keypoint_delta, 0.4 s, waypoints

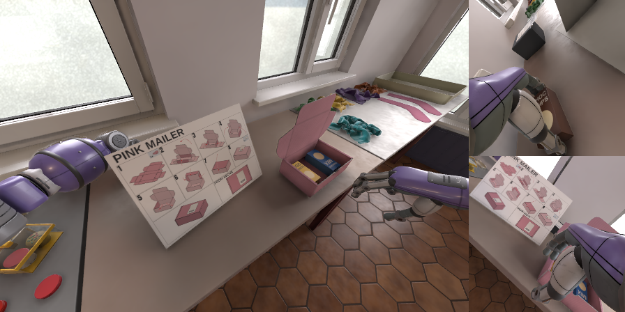R 321 325 189, -19 97 18, -70 -26 67, 60, tips 15 9 125, 24 85 125, 6 85 125, -10 40 66. L -304 488 475, -8 98 19, -75 7 -65, 89, tips 15 5 125, 24 -102 125, 6 -97 125, -10 -41 61. Base. Head 6 43. Camera 1306, 0 68 73, 100 0 0

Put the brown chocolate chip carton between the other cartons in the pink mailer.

R500500500503501497497499503t500500500i500500500m500500500r500500500 L499495499511499510489501491t500490502i499507502m500507500r500499496 B500500500 E500500
